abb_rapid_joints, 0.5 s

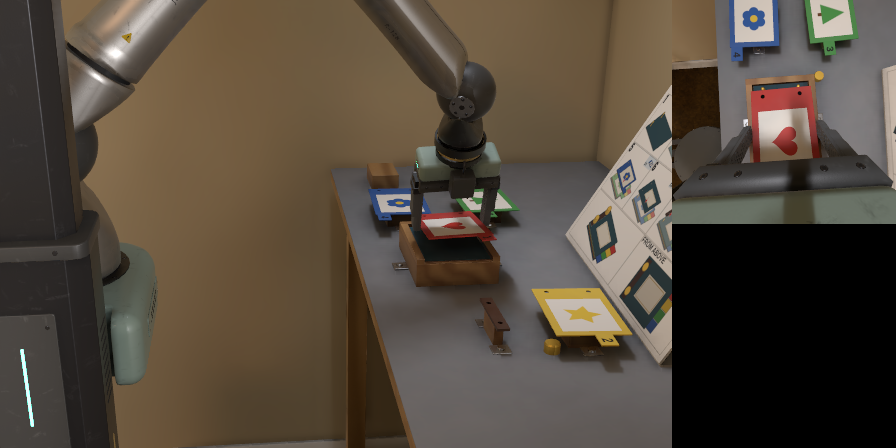R joints 80 37 -3 102 37 42 69, 195 -527 81, 38 -4 -92, -1 -100 4, 91. Torso joints 462. Base. Camera -1010 -226 535, 93 -10 -35, -11 -99 0
MoveAbsJ [80.1,36.9,-2.9,102.2,37.3,41.6,69.3], vmax, fine, tool0;
g_MoveTo 91.1;
Set_torso [461.9];
Set_base [0.0,0.0,0.0];

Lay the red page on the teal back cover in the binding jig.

MoveAbsJ [78.8,37.5,-2.8,101.8,37.6,40.8,70.4], vmax, fine, tool0;
g_MoveTo 85.0;
